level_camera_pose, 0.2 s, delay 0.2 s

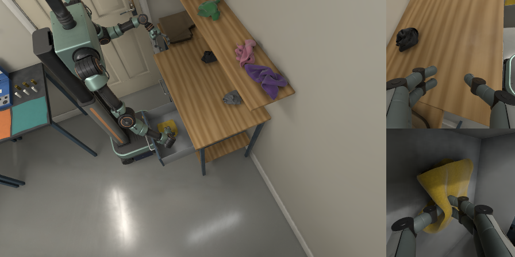R -277 1479 714, -16 72 68, -30 -69 66, 3, tips 0 -18 144, 12 2 146, -12 3 147. L -293 1226 1312, 56 74 -37, -79 33 -51, 44, tips 0 31 145, 12 -30 147, -12 -30 146. Base. Camera 2148, -6 90 44, 100 6 0
R431870428484572568470431566003t500500500i500500500m500500500 L427807578556574463421533449044t500500500i500500500m500500500 B500500500

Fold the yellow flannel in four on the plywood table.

R430864431483572567471431566000t500519492i500484492m500482490
